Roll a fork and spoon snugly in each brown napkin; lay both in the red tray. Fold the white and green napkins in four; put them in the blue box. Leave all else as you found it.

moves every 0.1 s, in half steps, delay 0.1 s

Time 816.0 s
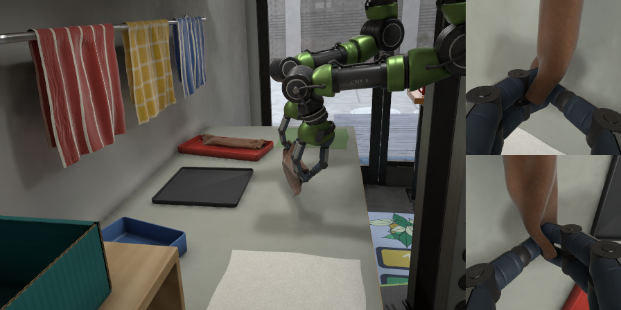C519 R539603553474597500403474499000t500493646i512506647m488506647e618527582 L539603490474597500597526502000t500507646i512495649m488499646e618527463

hold
hold
hold
hold
B500499501
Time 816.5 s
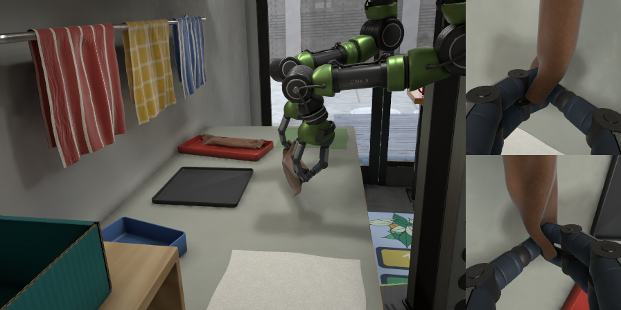C519 R539603553474597500403474499000t500493646i512506647m488506647e618527582 L539603490474597500597526502000t500507646i512495649m488499646e618527464

B499498501
B499498501
B500498502
B500497502
B500497502
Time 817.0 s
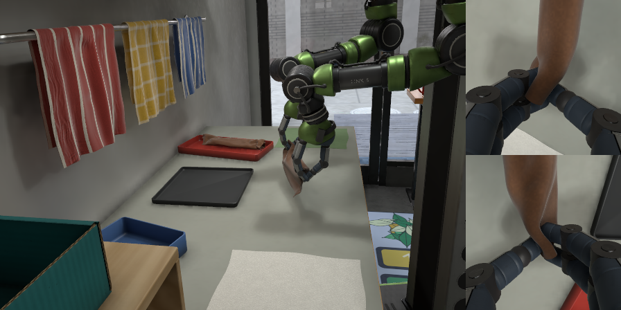C519 R539603554474597500403474498000t500493646i512506647m488506647e618527583 L540603491474597500597526502000t500507646i512495649m488499646e619527464

B500497502
B500496503
B499496503
B499496503
B500496503
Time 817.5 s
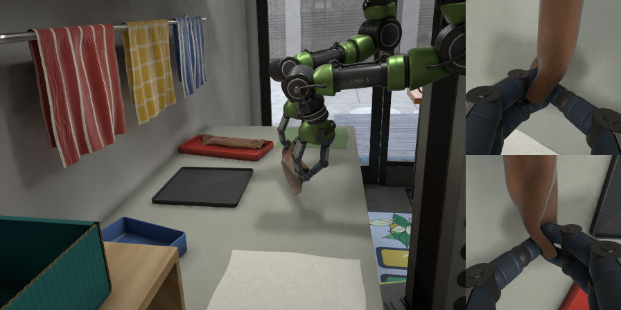C519 R539603555474597499403474497000t500493646i512506647m488506647e617527585 L540603492475597500597525503000t500507646i512495649m488499646e620527466

B500495503
B500495504
B499495504
B499495504
B500495503
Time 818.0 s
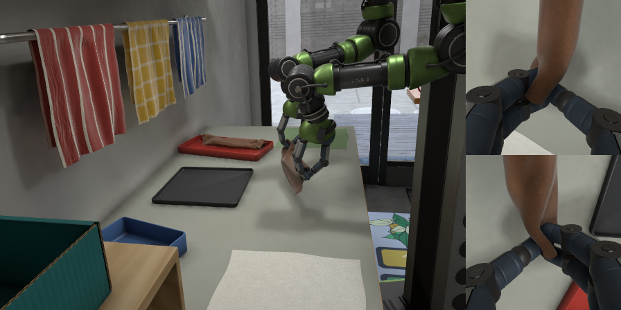C519 R538603556474597499403474496000t500493646i512506647m488506647e617527587 L541603493475597500597525505000t500507646i512495649m488499646e620527469

B500495504
B499495504
B499495504
B500494504
B500494504
